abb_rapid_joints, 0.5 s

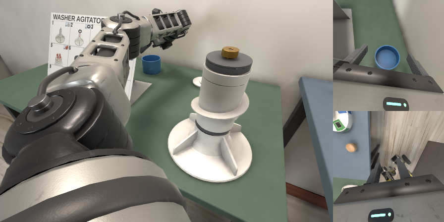R joints 117 50 -91 108 -67 103 93, 390 -204 184, -1 0 -100, -54 -84 1, 43. L joints 104 69 -112 44 -134 83 87, 370 796 123, -25 76 -60, 95 31 0, 110. Torso joints 177. Base. Head 63 38. Camera 79 77 362, 36 70 -62, 89 -45 0
T_ROB_R: MoveAbsJ [116.5,49.8,-91.4,107.6,-67.3,103.0,92.7], vmax, fine, tool0;
T_ROB_R: g_MoveTo 43.2;
T_ROB_L: MoveAbsJ [104.5,69.0,-111.6,44.1,-133.8,82.7,86.7], vmax, fine, tool0;
T_ROB_L: g_MoveTo 109.8;
Set_torso [176.8];
Set_base [0.0,0.0,0.0];
Set_head [63.0,38.4];

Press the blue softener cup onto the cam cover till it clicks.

T_ROB_R: MoveAbsJ [116.5,49.7,-91.4,107.5,-67.3,103.0,92.7], vmax, fine, tool0;
T_ROB_L: MoveAbsJ [99.1,64.9,-111.3,34.6,-130.5,79.7,87.3], vmax, fine, tool0;
